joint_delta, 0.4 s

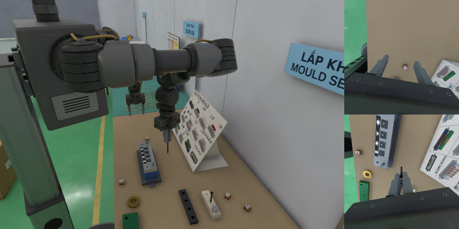R joints 90 15 -118 120 -65 -14 -84, 387 -133 197, 0 -1 -100, 100 10 0, 8. L joints 86 36 -124 108 -56 -14 47, 440 275 143, 0 0 -100, 93 -37 0, 68. Torso joints 914. Base. Camera -53 -774 728, 52 72 -46, 81 -59 0

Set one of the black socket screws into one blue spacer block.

R496320523420495538319492 L502501500502499501502500 T498 B500500500
